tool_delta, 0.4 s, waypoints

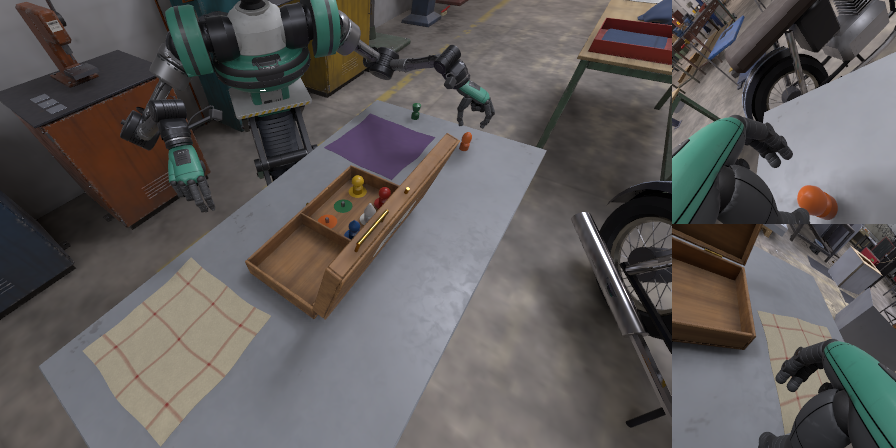R -355 533 566, 4 100 -8, 34 -9 -94, 50, tips 15 14 124, 24 80 125, 6 80 125, -10 40 66, -22 39 60. L 426 575 932, 8 100 -3, -95 9 30, 51, tips 15 -14 124, 24 -80 125, 6 -80 125, -10 -40 66, -21 -39 60. Base. Camera 681, -4 75 66, 100 5 0

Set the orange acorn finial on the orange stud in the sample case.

R500500500500500500501t500500500i500500500m500500500r500500500l500500500 L493503579501499498501i500500500m500500500r500500499l500500500 B500500500
